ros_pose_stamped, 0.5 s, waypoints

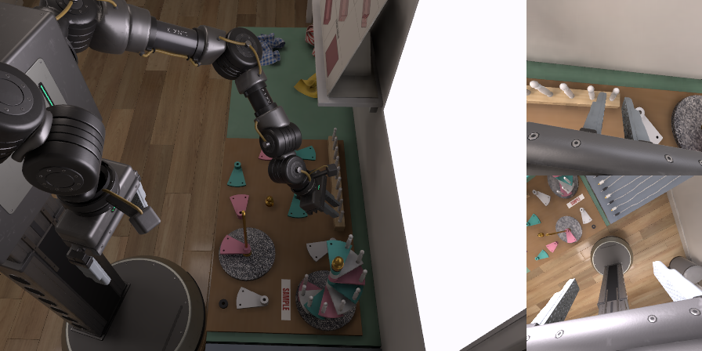R 368 -117 575, 0 0 -100, 0 -100 0, 110. L 656 310 103, 66 9 -74, 13 -99 0, 24. Base. Camera 651 -323 1140, -17 54 -82, 96 29 -1
right_pose: {position: {x: 0.3685, y: -0.1174, z: 0.5753}, orientation: {x: 1.000, y: 0.000, z: 0.000, w: 0.000}}
right_gripper: {position: 0.1100}
left_pose: {position: {x: 0.6558, y: 0.3104, z: 0.1033}, orientation: {x: -0.932, y: -0.062, z: -0.357, w: 0.023}}
left_gripper: {position: 0.0244}
base: {forward: 0.0000, left: 0.0000, turn_left: 0.000}

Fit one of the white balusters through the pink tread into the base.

right_pose: {position: {x: 0.3687, y: -0.1178, z: 0.5751}, orientation: {x: 1.000, y: 0.000, z: 0.000, w: 0.000}}
left_pose: {position: {x: 0.6766, y: 0.3125, z: 0.0792}, orientation: {x: -0.932, y: -0.061, z: -0.357, w: 0.023}}
base: {forward: -0.0002, left: 0.0000, turn_left: 0.000}
